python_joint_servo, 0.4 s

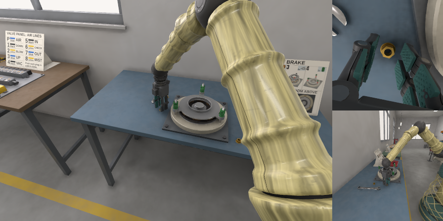R joints 126 5 8 80 -13 -47 -105, 879 -208 33, -1 -1 -100, -91 -42 1, 38. Torso joints 568. Base. Camera 133 -24 609, 75 -22 -62, -28 -96 0
arm.servo_j([2.194, 0.085, 0.137, 1.403, -0.228, -0.818, -1.839])
arm.gripper.move(0.038)
torso.move(0.568)
base.move(0.000, 0.000, 0.000)

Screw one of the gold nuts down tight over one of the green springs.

arm.servo_j([2.181, 0.085, 0.136, 1.405, -0.231, -0.802, -1.839])
